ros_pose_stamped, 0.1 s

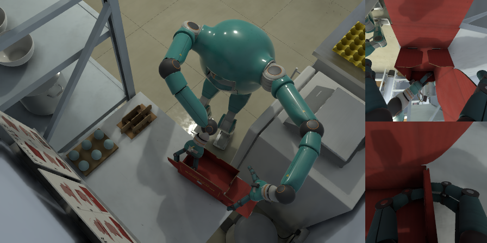R 654 81 22, 76 -12 -64, -9 -99 8, 5, tips 0 -11 129, 12 12 130, -12 11 131. L 612 340 80, 5 -63 -78, 100 -1 7, 126, tips 0 102 126, 12 -103 129, -12 -103 129. Base. Camera 1053 287 1376, -40 -21 -89, -53 84 4
right_pose: {position: {x: 0.6538, y: 0.0808, z: 0.0217}, orientation: {x: 0.906, y: -0.026, z: 0.418, w: 0.054}}
right_gripper: {position: 0.0053}
right_thumb: {thumb_x: 0.0000, thumb_y: -0.0111, thumb_z: 0.1286}
right_index: {index_x: 0.0115, index_y: 0.0118, index_z: 0.1300}
right_middle: {middle_x: -0.0115, middle_y: 0.0106, middle_z: 0.1309}
left_pose: {position: {x: 0.6125, y: 0.3404, z: 0.0796}, orientation: {x: 0.678, y: 0.654, z: -0.214, w: 0.258}}
left_gripper: {position: 0.1261}
left_thumb: {thumb_x: 0.0000, thumb_y: 0.1017, thumb_z: 0.1256}
left_index: {index_x: 0.0115, index_y: -0.1025, index_z: 0.1286}
left_middle: {middle_x: -0.0115, middle_y: -0.1026, middle_z: 0.1286}
base: {forward: 0.0000, left: 0.0000, turn_left: 0.000}

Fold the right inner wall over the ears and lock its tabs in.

right_pose: {position: {x: 0.6525, y: 0.0811, z: 0.0090}, orientation: {x: 0.903, y: -0.024, z: 0.426, w: 0.054}}
right_gripper: {position: 0.0000}
right_thumb: {thumb_x: 0.0000, thumb_y: -0.0081, thumb_z: 0.1277}
right_index: {index_x: 0.0115, index_y: 0.0092, index_z: 0.1284}
right_middle: {middle_x: -0.0115, middle_y: 0.0066, middle_z: 0.1290}
left_pose: {position: {x: 0.6131, y: 0.3403, z: 0.0793}, orientation: {x: 0.678, y: 0.654, z: -0.214, w: 0.258}}
left_thumb: {thumb_x: 0.0000, thumb_y: 0.1017, thumb_z: 0.1255}
left_index: {index_x: 0.0115, index_y: -0.1025, index_z: 0.1287}
left_middle: {middle_x: -0.0115, middle_y: -0.1025, middle_z: 0.1287}
base: {forward: 0.0001, left: -0.0001, turn_left: 0.000}
